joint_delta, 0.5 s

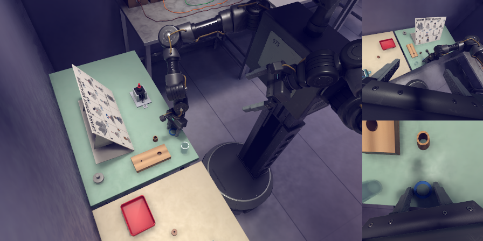R joints 74 24 -118 95 -49 -26 -39, 488 -178 14, 18 5 -98, 27 -96 0, 54. L joints 126 39 -65 142 -75 15 -4, 390 106 577, 46 -50 -73, -61 -78 16, 110. Torso joints 912. Base. Camera 843 455 1162, -30 -48 -82, -89 46 6

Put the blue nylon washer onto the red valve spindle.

R500500500499500501499485 B500500500
